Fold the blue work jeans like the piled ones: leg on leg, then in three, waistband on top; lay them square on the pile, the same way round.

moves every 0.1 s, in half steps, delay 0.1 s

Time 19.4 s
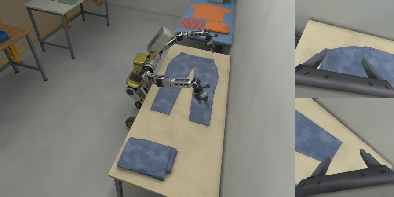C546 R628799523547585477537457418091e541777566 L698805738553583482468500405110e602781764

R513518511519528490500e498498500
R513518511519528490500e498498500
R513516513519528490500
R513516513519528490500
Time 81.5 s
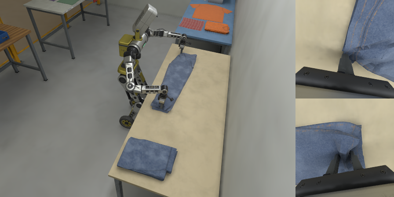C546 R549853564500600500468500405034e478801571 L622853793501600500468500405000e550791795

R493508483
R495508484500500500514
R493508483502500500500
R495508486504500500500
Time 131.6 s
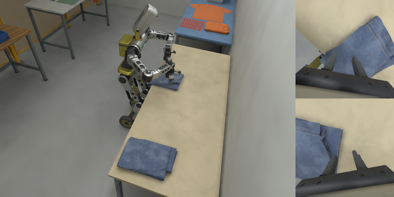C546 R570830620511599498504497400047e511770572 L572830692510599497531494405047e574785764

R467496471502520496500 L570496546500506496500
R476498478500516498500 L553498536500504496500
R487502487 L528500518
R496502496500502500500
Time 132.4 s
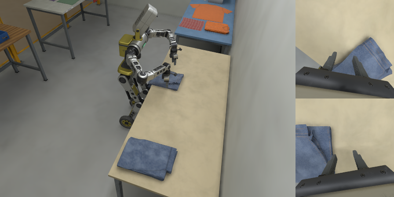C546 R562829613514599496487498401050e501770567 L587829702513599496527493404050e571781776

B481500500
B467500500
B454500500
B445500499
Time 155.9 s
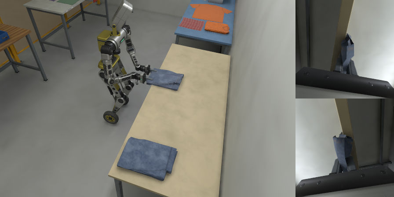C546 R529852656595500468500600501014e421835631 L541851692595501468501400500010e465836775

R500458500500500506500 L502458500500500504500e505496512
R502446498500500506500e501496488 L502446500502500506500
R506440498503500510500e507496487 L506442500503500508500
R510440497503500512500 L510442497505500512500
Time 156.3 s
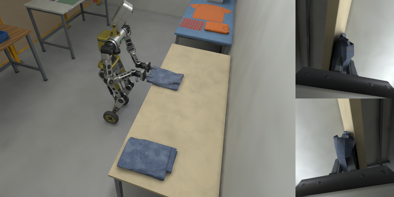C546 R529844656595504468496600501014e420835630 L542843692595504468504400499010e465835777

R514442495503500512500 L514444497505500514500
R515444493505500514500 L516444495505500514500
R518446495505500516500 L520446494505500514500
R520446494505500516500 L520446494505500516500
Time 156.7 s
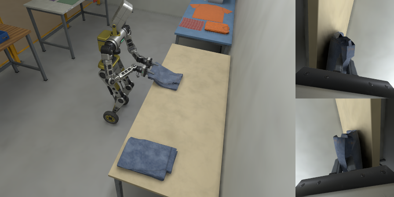C546 R533830655593516468485599505014e424834629 L545830690593515468515401495010e469835775

R521446492505500516500 L522448494505500516500
R521450492505500516500 L521450492505500516500
R519460492505500514500 L520460494503500514500
R516472495503500510500 L514470495503500510500
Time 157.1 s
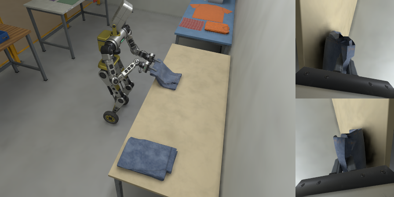C546 R537821653591527469474596508014e434833629 L549820689591526469525404491010e477834769

R508484497 L508484497
hold
hold
hold
hold
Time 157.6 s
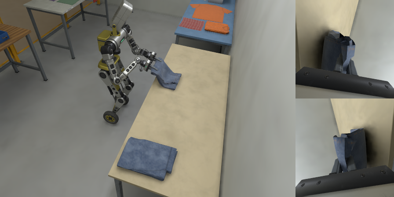C546 R539817653590531470470595510014e438832630 L551817688590531469529405490010e481833766

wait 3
R506486498502500504500 L506486500502500506500
R512472495503502510500 L512474497503500510500
R519458492505502514500 L520458494503500514500
R523450490505500518500 L524450494505500518500
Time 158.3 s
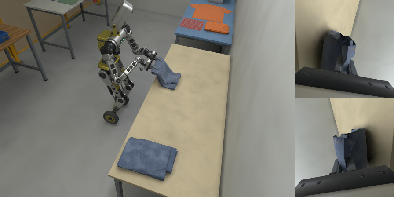C546 R540814652589535470467594511014e442831630 L552814688589534469532406489010e483832764

R523442490505500518500 L523442492507500517500
R523440490507500517500 L523442492507500517500
R521440492508500519500 L522440494506498520500
R520440494506500520500 L520440494506498520500
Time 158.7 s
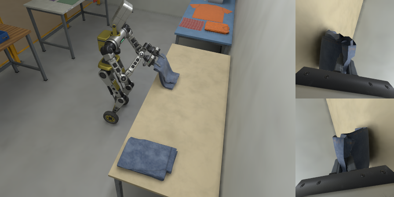C546 R545804650584545471457589514014e456825633 L557804687584545471543411485010e495825753

R518440495506502520500 L518440495506500520500
R515440493508502519500 L516440495508500519500
R514438495508500519500 L514438495508500519500
R514440495505500518500 L514440495505500518500
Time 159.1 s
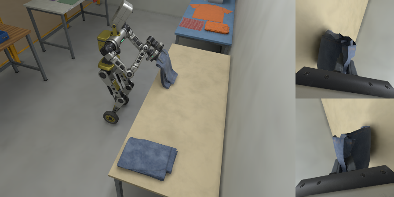C546 R549790649575560474443580520014e471813636 L562790685576560475557420481010e505814741

R510448497505500516500 L510448497503500516500
R508458497505500512500 L508458499505500514500
R508458501503498510500e524426448 L506460498505502510500e537440507
R506462498503500510500e517414420 L506462498503500510500e551428538
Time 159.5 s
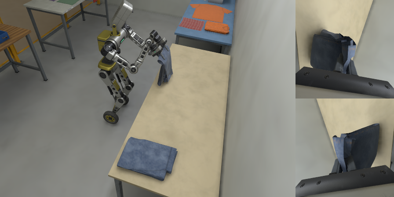C546 R552779648568570477434571523014e481801639 L564779684567570477567429477010e512801733

R503468494505502512500e513424443 L506466500503500510500e548424544
R502478498e508452473 L504476500501500508500e530446528
Re503478488 Le511476513
hold
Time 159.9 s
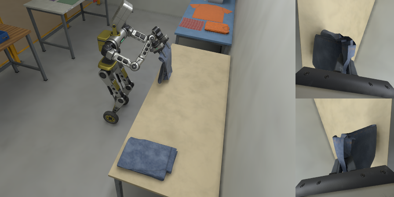C546 R553773648563575478429566525014e484786627 L565773684563575479571433476010e521787740

hold
L498498502
hold
R498498500500500502500
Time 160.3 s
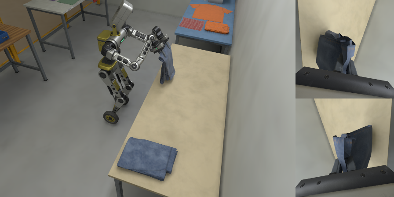C546 R553773648563575478429566525014e484785626 L565772684563575479571434476010e521786741

hold
hold
hold
hold
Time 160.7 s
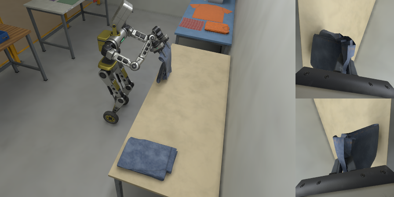C546 R553773648562575478429566525014e484785626 L565772684562575479571434476010e521786741

hold
hold
hold
hold
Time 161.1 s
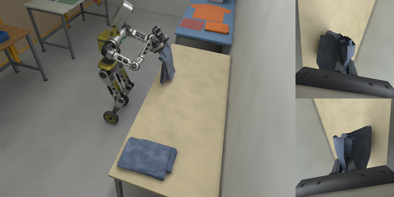C546 R553773648562575478429566525014e484785626 L565772684563575479571434476010e521786741

hold
hold
hold
hold
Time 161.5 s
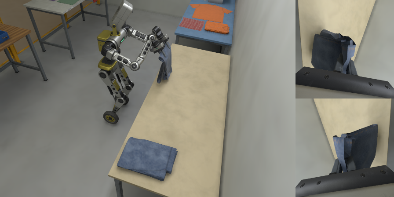C546 R553773648562575478429566525014e484785626 L565772684563575479571434476010e521786741

hold
hold
hold
hold
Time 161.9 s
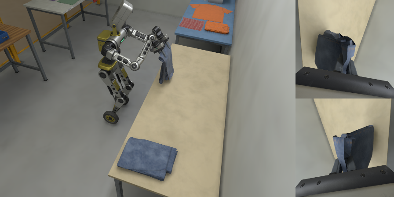C546 R553773648562575478429566525014e484785626 L565772684563575479571434476010e521786741

hold
hold
hold
hold
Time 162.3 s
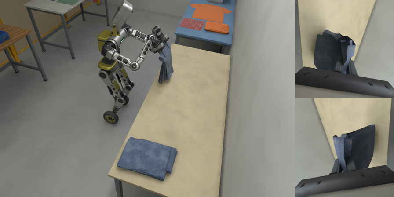C546 R553773648562575478429566525014e484785626 L565772684563575479571434476010e521786741

hold
hold
hold
hold
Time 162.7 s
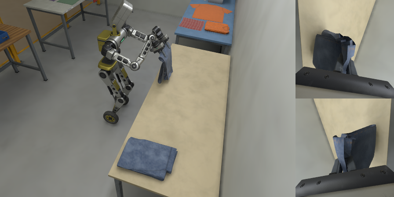C546 R553773648562575478429566525014e484785626 L565772684563575479571434476010e521786741

hold
hold
hold
hold
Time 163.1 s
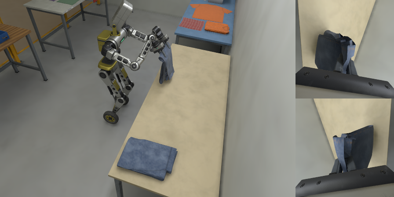C546 R553773648562575478429566525014e484785626 L565772684563575479571434476010e521786741

hold
hold
hold
hold
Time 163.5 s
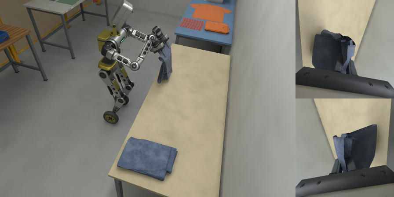C546 R553773648562575478429566525014e484785626 L565772684563575479571434476010e521786741

hold
hold
hold
hold
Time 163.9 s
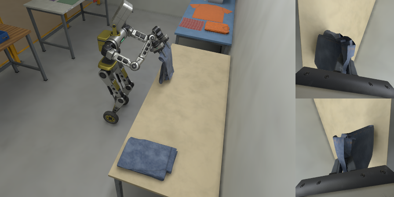C546 R553773648562575478429566525014e484785626 L565772684563575479571434476010e521786741

hold
hold
hold
hold
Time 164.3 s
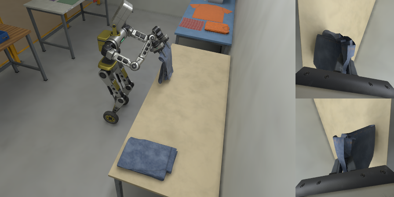C546 R553773648562575478429566525014e484785626 L565772684563575479571434476010e521786741

hold
hold
hold
hold
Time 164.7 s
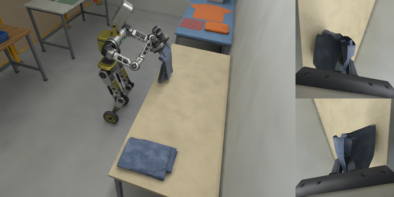C546 R553773648562575478429566525014e484785626 L565772684563575479571434476010e521786741

hold
hold
hold
hold
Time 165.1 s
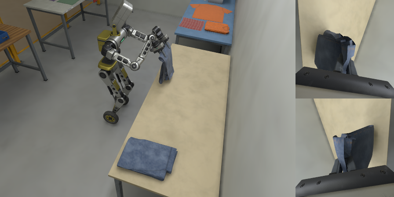C546 R553773648562575478429566525014e484785626 L565772684563575479571434476010e521786741

hold
hold
hold
hold
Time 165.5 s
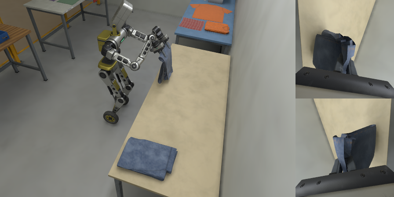C546 R553773648562575478429566525014e484785626 L565772684563575479571434476010e521786741

R500496500
R500488500e500488500 L498488500e500488498
R498472500e500474498 L498472500e500472498
R498456500e500460500 L498456500e502456498
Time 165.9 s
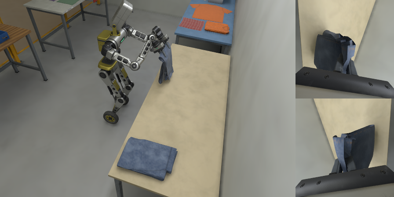C546 R553772648562575478429566525014e484784626 L565772684562575479571434476010e521786741

R498446500e502452500 L498446502e502448498
R498446500e502448500 L500446502e502448498
R498450500e502452500 L500450500e502452498
R498458498e500460500 L498458500e500458498
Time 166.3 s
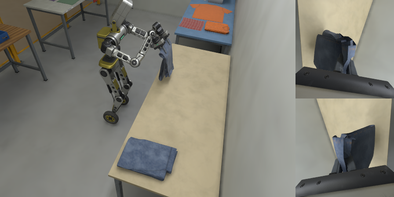C546 R553763648562575478429566525014e485774626 L565762684563575479571434476010e522776740

R498468500e498468498 L498468500e498466502
R498482500e496482498 L498484502e498480504
R500494500
R500500500
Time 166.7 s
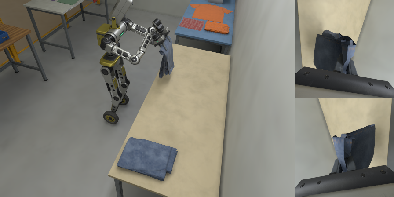C546 R553755648562575478429566525014e484767626 L565755684563575479571434476010e521769741

hold
hold
hold
hold
hold
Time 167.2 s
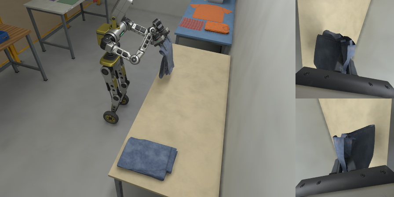C546 R553755648562575478429566525014e484768626 L565755684563575479571434476010e521769741

hold
hold
hold
hold
hold
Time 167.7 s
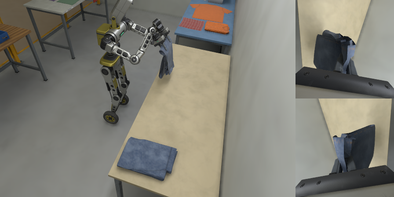C546 R553755648562575478429566525014e484768626 L565755684563575479571434476010e521769741

hold
hold
hold
B501500496
B501500490
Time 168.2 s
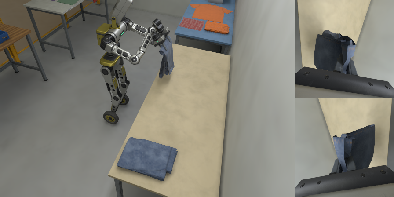C546 R553755648562575478429566525014e484768626 L565755684563575479571434476010e521769741

B500500483
B500500476
R496496498 L498496498 B500500469
B500500463
